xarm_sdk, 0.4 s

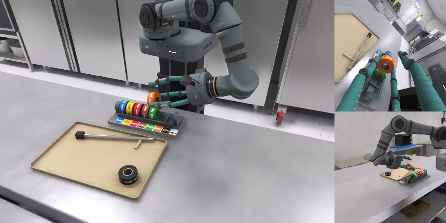R 391 180 147, 15 -93 -32, 1 -33 95, 66. Base. Camera 991 624 592, -68 -46 -57, -54 84 -3
arm.set_servo_cartesian([391.2, 179.6, 147.2, 108.8, -2.4, 8.6])
arm.set_gripper_position(437)
base.move(0.0, 0.0, 0.0)

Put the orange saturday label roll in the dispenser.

arm.set_servo_cartesian([359.4, 192.1, 127.0, 101.5, 0.6, 12.1])
arm.set_gripper_position(411)
